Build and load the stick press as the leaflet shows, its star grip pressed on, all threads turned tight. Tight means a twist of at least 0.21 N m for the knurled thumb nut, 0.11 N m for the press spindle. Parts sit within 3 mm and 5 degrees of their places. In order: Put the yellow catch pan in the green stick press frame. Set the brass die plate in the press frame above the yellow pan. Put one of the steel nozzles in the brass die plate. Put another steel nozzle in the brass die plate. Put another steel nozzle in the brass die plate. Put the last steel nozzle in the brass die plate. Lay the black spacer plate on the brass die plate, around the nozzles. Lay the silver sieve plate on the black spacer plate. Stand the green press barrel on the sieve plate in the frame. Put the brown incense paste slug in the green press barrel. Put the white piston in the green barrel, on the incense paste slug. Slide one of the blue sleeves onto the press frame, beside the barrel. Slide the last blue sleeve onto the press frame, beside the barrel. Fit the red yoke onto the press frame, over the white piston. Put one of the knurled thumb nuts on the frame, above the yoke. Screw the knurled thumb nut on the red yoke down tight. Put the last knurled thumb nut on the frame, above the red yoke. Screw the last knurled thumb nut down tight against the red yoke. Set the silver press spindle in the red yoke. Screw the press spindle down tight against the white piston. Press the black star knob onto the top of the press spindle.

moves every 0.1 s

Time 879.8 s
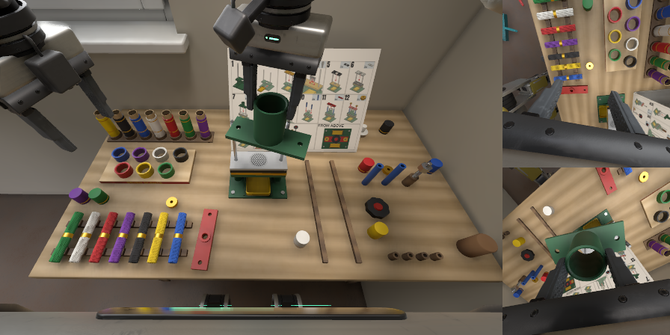C555 R509554319500600499405500530056e578513305 L436560310500600500534500594070e381527270 E500555

R493481533501481500500e485482500
R495497528501485500500e488491501
R496510521501488500500e493503502
R499517511500491500500e496509503
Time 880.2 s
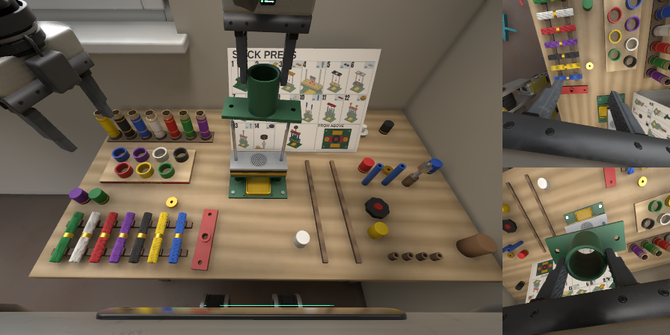C555 R507552332500600500400500506056e573510306 L437560310500600500534501594070e381527270 E500555

R499515503500494500500e499508502
R500508500e500504501
R500501499500499500500e501501500
Re500500500
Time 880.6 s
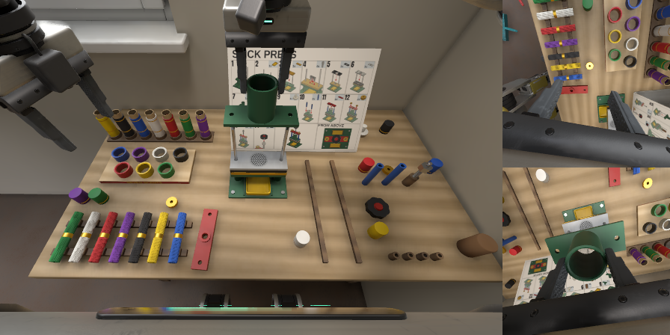C555 R506557333500600500400500500056e573513307 L437559310500600500534500594070e381527270 E500555

hold
hold
R500499500
R500501500
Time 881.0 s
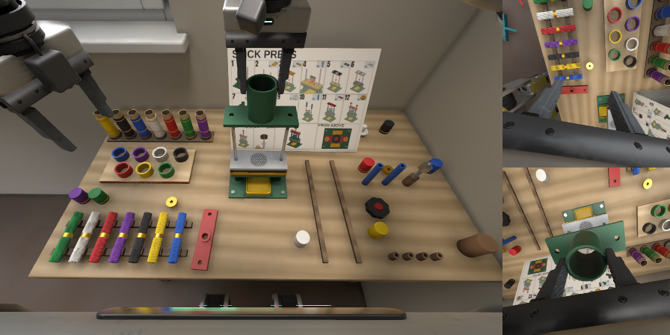C555 R506557333500600500400500500056e573513307 L437559310500600500534501594070e381527270 E500555

R500503500
R500502499
R500502499
R500502500
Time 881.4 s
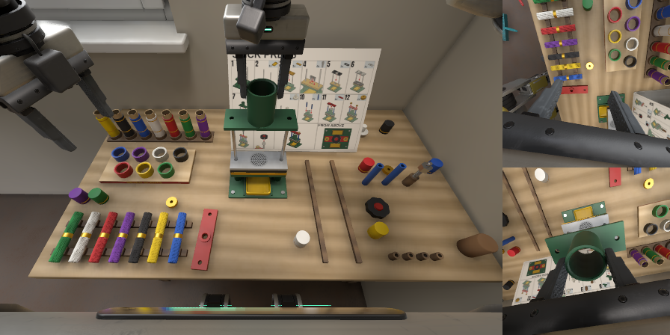C555 R506559333500600500400500500056e573514307 L437559310500600500534500594070e381527270 E500555

R500502500
R500501500
R500500499
hold
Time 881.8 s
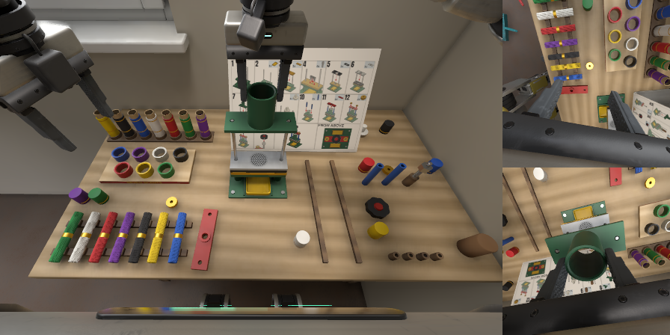C555 R506561333500600500400500500056e573515307 L437559310500600500534500594070e381527270 E500555

hold
hold
R500505500
R500515500
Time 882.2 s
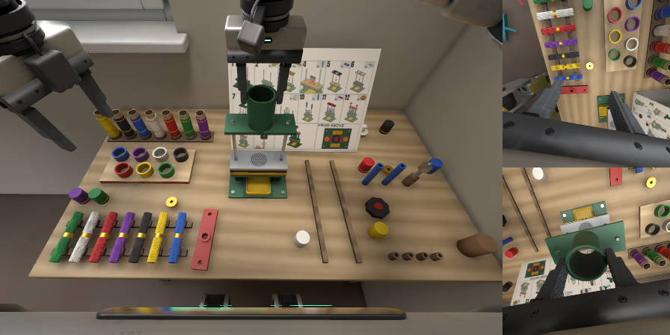C555 R506563333500600500400500500056e573516307 L437559310500600500534500594070e381527270 E500555

R500526499
R500532499
R500536500
R500536500
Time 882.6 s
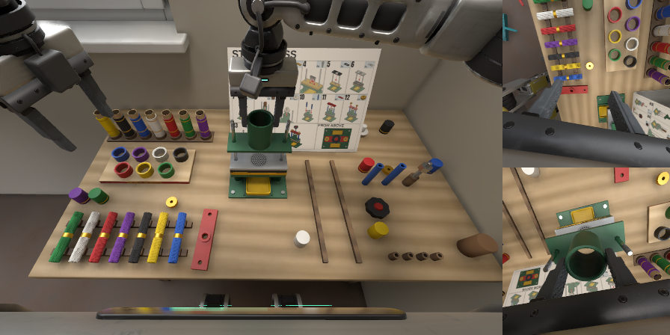C555 R506579333500600500400500500056e574523308 L437559310500600500534500594070e381527270 E500555

R500533499
R500528499
R500521499
R500513500e499505500
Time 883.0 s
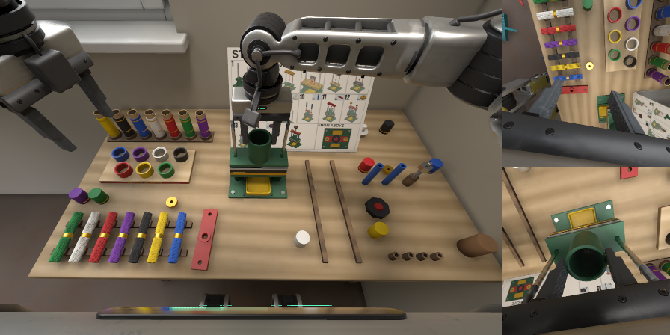C555 R506592333500600500400500500056e574530308 L437559310500600500534500594070e381527270 E500555

R500505500e500499500
hold
hold
hold
